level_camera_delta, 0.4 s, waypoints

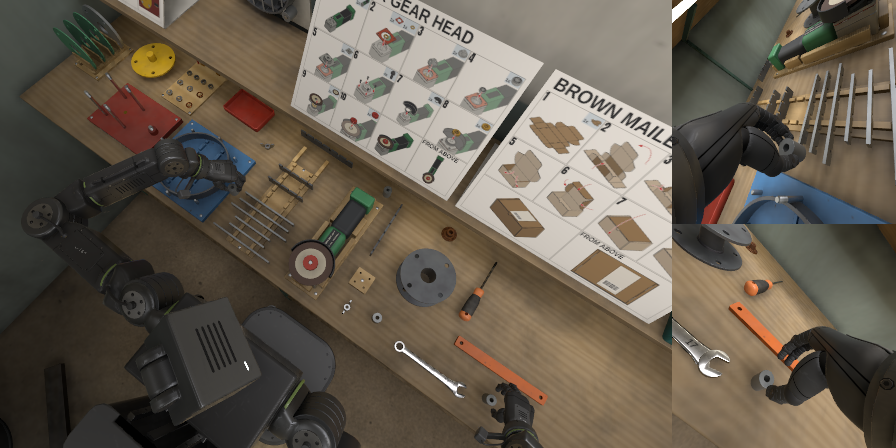R 405 949 -106, 0 100 0, 49 0 87, 38, tips 12 15 104, 20 65 105, 5 64 105, -9 34 55, -18 33 50. L -279 925 445, 1 100 1, -98 1 -19, 18, tips 13 -24 104, 20 -54 106, 5 -54 105, -8 -34 48, -18 -34 44. Base. Camera 1013, 2 94 34, 100 -2 0

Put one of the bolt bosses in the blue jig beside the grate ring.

R500500500500501500499t500500500i500500500m500500500r500500498l500500500 L392502480500505501486t503479492i498513496m500509497r500500500l500500500 B500500500
